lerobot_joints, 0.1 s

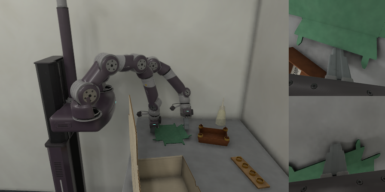R joints -36 45 38 79 62 20 -27, 366 115 16, -6 33 -94, -6 94 33, 0. L joints 2 68 14 57 30 41 -20, 586 135 27, 6 -32 -94, -6 94 -33, 0. Torso joints 788. Base. Camera 326 -1041 658, -1 94 -33, 100 0 -1
{"right_j1.pos": -36.0, "right_j2.pos": 44.9, "right_j3.pos": 38.2, "right_j4.pos": 78.5, "right_j5.pos": 61.9, "right_j6.pos": 19.8, "right_j7.pos": -27.1, "right_grip.pos": 0, "left_j1.pos": 1.9, "left_j2.pos": 67.9, "left_j3.pos": 14.4, "left_j4.pos": 57.4, "left_j5.pos": 29.6, "left_j6.pos": 41.1, "left_j7.pos": -20.4, "left_grip.pos": 0, "t1.pos": 787.8, "forward.pos": 0.0, "left.pos": 0.0, "turn_left.pos": 0.0}

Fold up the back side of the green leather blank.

{"right_j1.pos": -35.9, "right_j2.pos": 45.0, "right_j3.pos": 37.9, "right_j4.pos": 78.4, "right_j5.pos": 61.6, "right_j6.pos": 19.6, "right_j7.pos": -26.8, "right_grip.pos": 0, "left_j1.pos": 1.9, "left_j2.pos": 65.9, "left_j3.pos": 14.6, "left_j4.pos": 59.3, "left_j5.pos": 28.8, "left_j6.pos": 42.9, "left_j7.pos": -19.2, "left_grip.pos": 0, "t1.pos": 787.7, "forward.pos": 0.1, "left.pos": 0.1, "turn_left.pos": 0.0}
